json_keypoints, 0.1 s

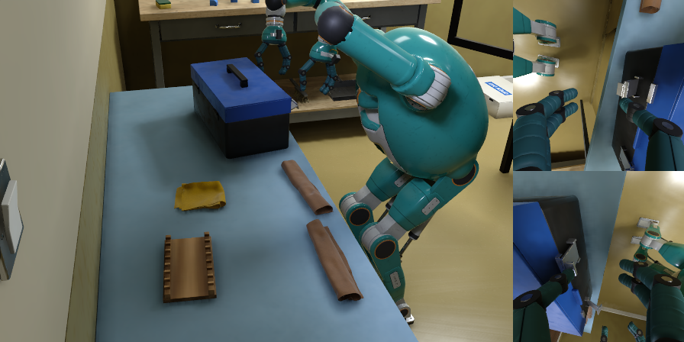R 388 -276 146, 14 36 -92, -97 -12 -19, 64, tips 0 -44 145, 12 38 147, -12 37 147. L 312 -57 155, 24 4 -97, 96 12 25, 60, tips 0 39 146, 12 -38 147, -12 -38 147. Base. Camera 874 1449 788, -21 -84 -51, -97 24 0
{"right": {"points": [371.7, -319.4, 257.0, 429.1, -270.8, 154.5, 347.3, -280.9, 138.3], "thumb": [0.0, -43.5, 145.4], "index": [11.5, 37.9, 146.8], "middle": [-11.5, 37.2, 147.0]}, "left": {"points": [282.5, -61.2, 271.3, 350.2, -51.9, 164.8, 273.1, -61.6, 145.1], "thumb": [0.0, 39.5, 145.7], "index": [11.5, -37.8, 146.9], "middle": [-11.5, -37.7, 146.8]}, "base": [0.0, 0.0, 0.000]}

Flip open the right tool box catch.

{"right": {"points": [366.1, -320.0, 250.9, 418.9, -272.3, 146.6, 341.8, -281.6, 133.1], "thumb": [0.0, -38.3, 146.4], "index": [11.5, 37.5, 146.6], "middle": [-11.5, 37.6, 147.0]}, "left": {"points": [282.7, -61.5, 271.3, 350.4, -52.2, 164.8, 273.3, -61.9, 145.1], "index": [11.5, -37.5, 147.0], "middle": [-11.5, -38.0, 146.9]}, "base": [0.1, 0.2, 0.000]}
